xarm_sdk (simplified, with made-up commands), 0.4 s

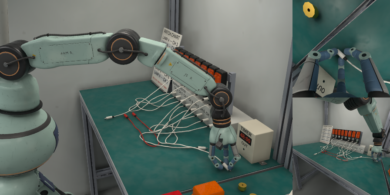R 597 -356 18, 7 -17 -98, -34 92 -18, 19, tips 0 -19 146, 15 8 147, -14 8 146. Base. Camera 23 -1136 681, 32 86 -40, 94 -35 -2
arm.set_servo_cartesian([597.4, -356.4, 18.1, -169.5, 0.3, -159.6])
arm.set_gripper_position(111)
arm.move_thumb(0.0, -18.7, 145.5)
arm.move_index(14.5, 8.1, 146.7)
arm.move_middle(-14.4, 8.4, 146.4)
base.move(0.0, 0.0, 0.0)

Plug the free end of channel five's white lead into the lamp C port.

arm.set_servo_cartesian([597.0, -355.8, 14.7, -169.8, 0.2, -159.6])
arm.set_gripper_position(0)
arm.move_thumb(0.0, -18.6, 146.1)
arm.move_index(6.8, 3.8, 145.5)
arm.move_middle(-8.2, 4.3, 145.3)
